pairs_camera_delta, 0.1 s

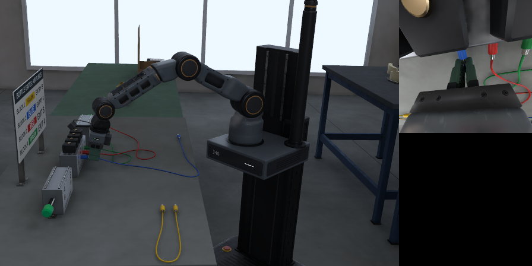R -389 86 1746, -24 93 29, -9 -32 94, 8. Base. Camera 699, 4 -95 -32

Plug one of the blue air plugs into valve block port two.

position x=-7 y=+0 z=-1 rotation rx=+0.0 ry=+0.1 rz=-0.1 grip=-8 | base forward=+0 left=+0 turn_left=+0.0
